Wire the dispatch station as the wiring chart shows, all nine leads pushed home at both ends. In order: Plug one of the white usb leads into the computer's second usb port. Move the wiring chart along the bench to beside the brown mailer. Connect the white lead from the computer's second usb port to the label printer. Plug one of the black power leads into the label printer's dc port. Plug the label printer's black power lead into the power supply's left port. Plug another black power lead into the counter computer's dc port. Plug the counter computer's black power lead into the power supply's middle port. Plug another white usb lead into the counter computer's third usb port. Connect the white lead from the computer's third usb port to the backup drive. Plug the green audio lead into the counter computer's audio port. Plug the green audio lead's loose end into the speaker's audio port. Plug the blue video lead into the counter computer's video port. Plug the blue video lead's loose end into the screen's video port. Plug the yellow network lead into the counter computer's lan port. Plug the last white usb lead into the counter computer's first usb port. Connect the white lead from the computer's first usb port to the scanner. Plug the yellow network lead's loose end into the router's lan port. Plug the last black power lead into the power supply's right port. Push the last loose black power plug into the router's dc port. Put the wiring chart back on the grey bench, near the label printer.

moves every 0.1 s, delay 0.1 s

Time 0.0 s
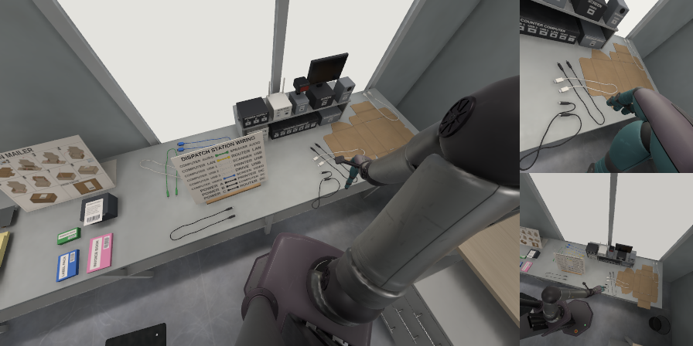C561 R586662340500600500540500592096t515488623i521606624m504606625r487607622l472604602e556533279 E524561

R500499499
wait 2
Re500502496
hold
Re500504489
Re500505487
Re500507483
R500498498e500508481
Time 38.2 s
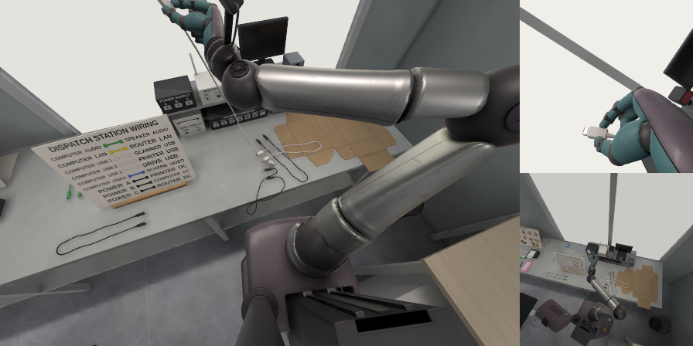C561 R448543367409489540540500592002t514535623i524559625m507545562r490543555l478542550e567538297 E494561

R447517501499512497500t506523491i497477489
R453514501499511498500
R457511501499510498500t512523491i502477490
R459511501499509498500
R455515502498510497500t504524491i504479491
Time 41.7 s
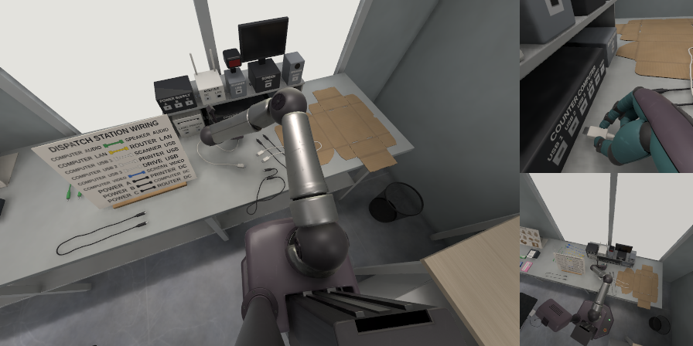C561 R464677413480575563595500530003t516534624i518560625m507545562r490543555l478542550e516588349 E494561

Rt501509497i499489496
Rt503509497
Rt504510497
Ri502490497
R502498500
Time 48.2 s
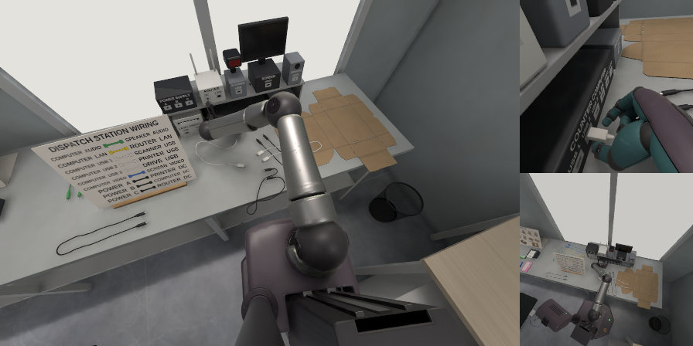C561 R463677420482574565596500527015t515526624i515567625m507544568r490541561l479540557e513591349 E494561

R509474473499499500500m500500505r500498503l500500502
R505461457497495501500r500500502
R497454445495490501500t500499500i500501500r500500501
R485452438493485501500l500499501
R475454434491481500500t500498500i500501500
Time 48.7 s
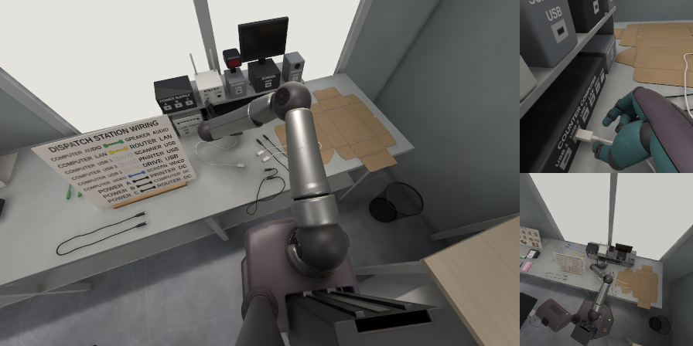C561 R464666408478576561595502533014t515526624i515568625m507543574r490540566l478540559e520576345 E494561

R468457434489479500500e514460480
R464459434488477499500t500498500i500501500e511465481
R463459434488476499500l501500500e510469481
R462459434488475498500t500498500i500502500
R461460434489475497500
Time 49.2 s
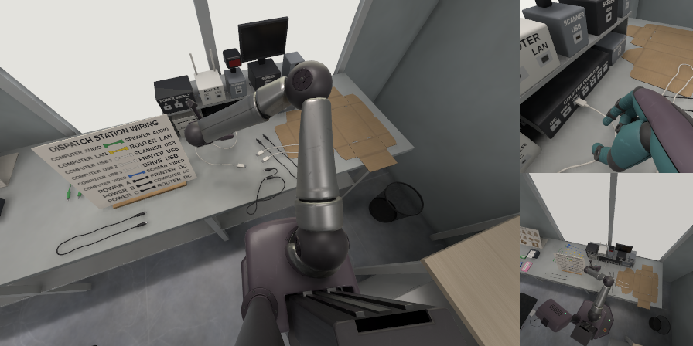C561 R451650383464583542582507557017t515524624i515569625m507544574r490540566l479539560e524562338 E494561

R460460434489474497500t500498500i500502500
R459460435489474496500
R458460435489474495500i500501500
R456461436489473494500e489492492
R454461438489473494500i500501500
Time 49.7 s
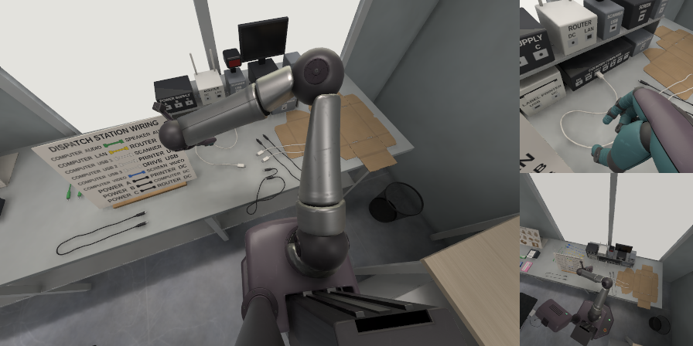C561 R433634355459590513557514581020t515522624i515571625m507544574r490540566l479539560e523554332 E494561

R451462440489472493500
R448462442489471492500
R445463443490470491500
R442464445490469490500t500499500
R441464446491468490500
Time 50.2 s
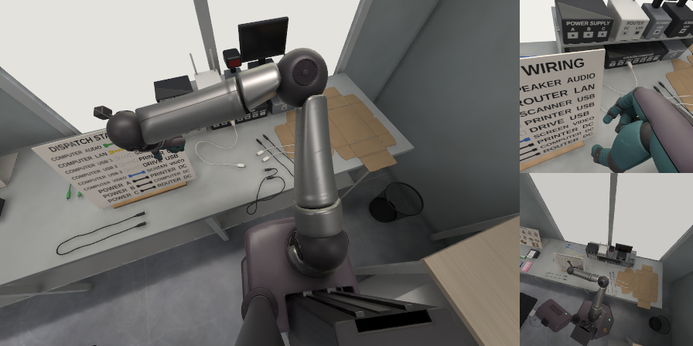C561 R416622334468594489529521593021t515522624i515572625m507544574r490540566l479539560e511555330 E494561

R439465447492468489500
R439464447493467489500
R438465447494467488500
R439466447495468488500
R442468449496469489500
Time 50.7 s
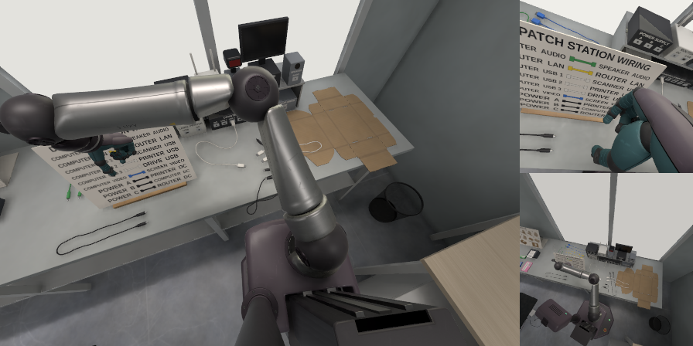C561 R391607312494595469488530595022t515521624i515572625m507544574r490540566l479539560e485561321 E494561

R451473456497474490500
R463478465498479492500
R478487478499487495500
R490492488
R497497495
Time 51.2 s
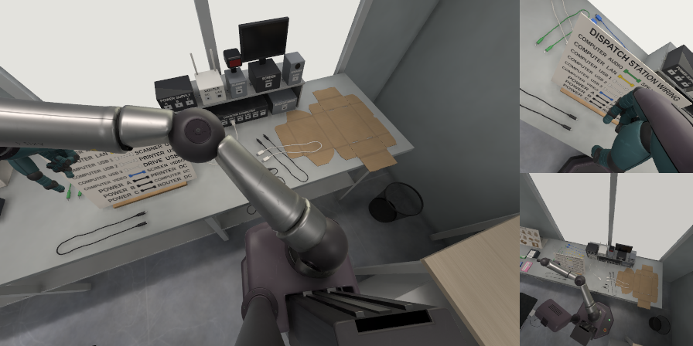C561 R378599300513594467468535588022t515521624i515572625m507544574r490540566l479539560e467567303 E494561

hold
hold
hold
B501500500
B508500500
B521500500
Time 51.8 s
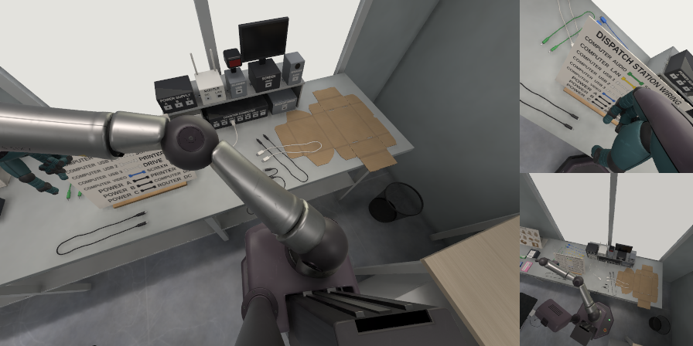C561 R377599299513594468467535588022t515521624i515572625m507544574r490540566l479539560e466567303 E494561

B536500500
B549499499
B558499499
B563499500
B565499500
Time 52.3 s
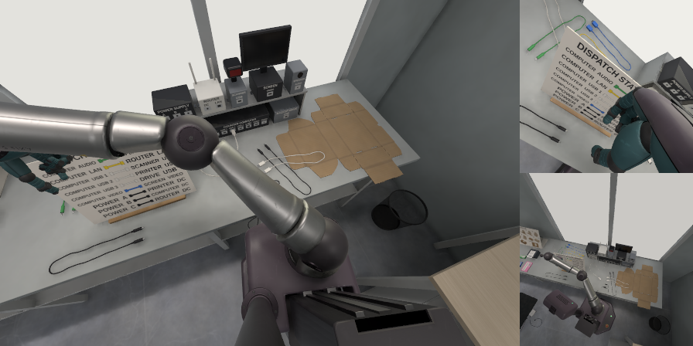C561 R377599299513594468467535588022t515521624i515572625m507544574r490540566l479539560e466567303 E494561

B563499500
B557499499
B548499499
B536499500
B522500500
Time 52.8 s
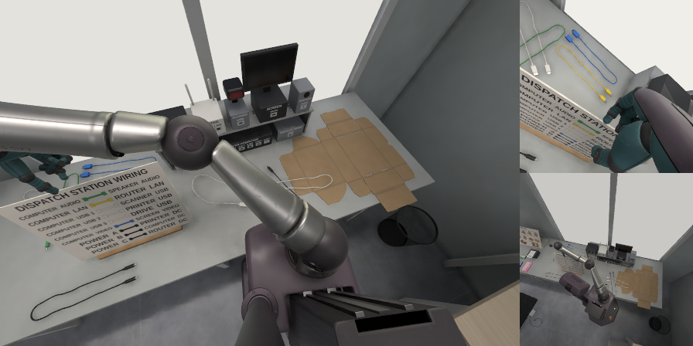C561 R377599298513594467467535588022t515521624i515572625m507544574r490540566l479539560e466567303 E494561

hold
hold
hold
hold
hold
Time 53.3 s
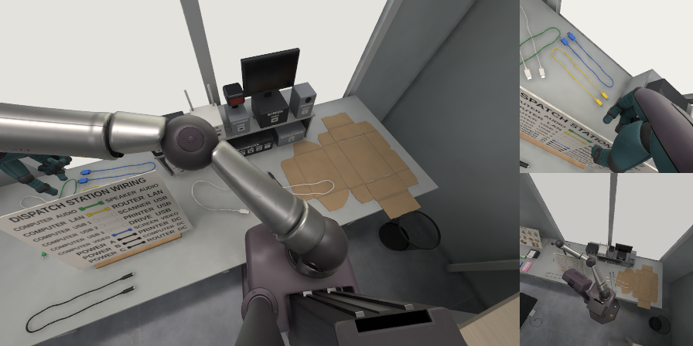C561 R377599298513594468467535588022t515521624i515572625m507544574r490540566l479539560e466567303 E494561

hold
hold
hold
R498490505
R495485511500499501500
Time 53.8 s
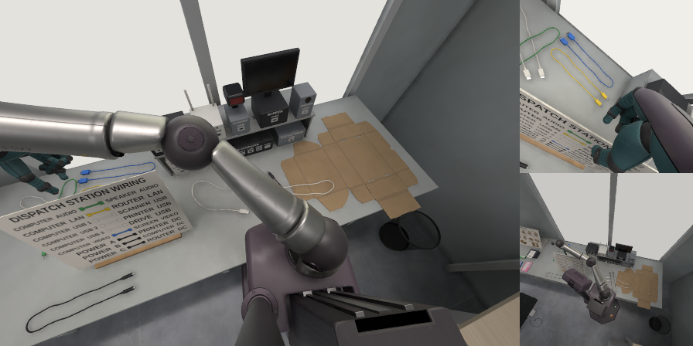C561 R377599299513594467467535588022t515521624i515572625m507544574r490540566l479539560e466567302 E494561

R496493509
R499509503
R503521496
R504525494
R504519494
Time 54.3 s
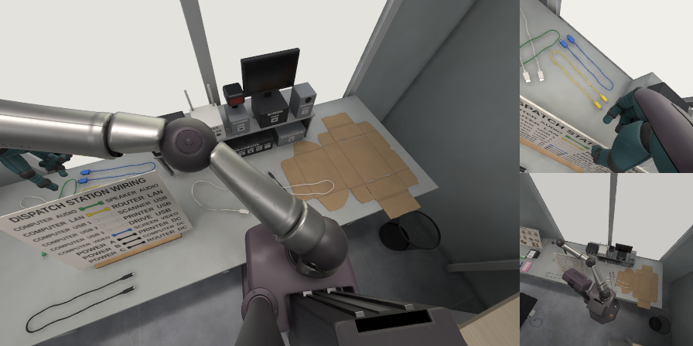C561 R376602300513594468466535587022t515521624i515572625m507544574r490540566l479539560e466568303 E494561

hold
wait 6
R502499499
hold
hold
R504512495
